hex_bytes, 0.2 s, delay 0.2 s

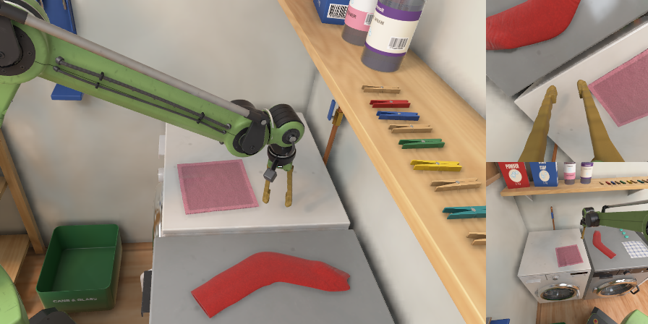R 167 745 744, 10 99 6, -97 8 22, 44. Camera 1690, 6 64 77, 100 -10 0

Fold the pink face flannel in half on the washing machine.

73C8B481B78D8416388A3
